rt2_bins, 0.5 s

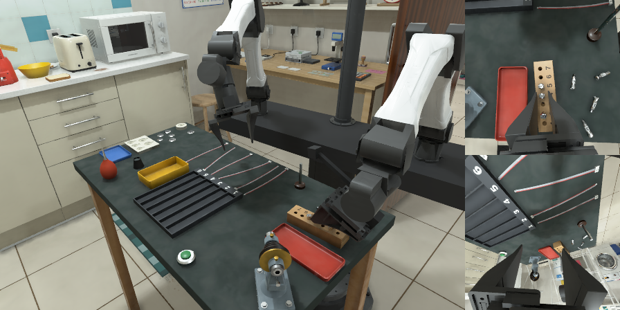R 424 -80 935, 20 47 -86, -79 60 15, 75. L 461 189 847, 1 -43 -90, -100 1 -1, 21. Camera 978 446 1311, -62 -62 -47, -68 73 -5

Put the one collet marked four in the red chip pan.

0 128 128 128 128 128 128 0 128 128 127 127 128 128 221
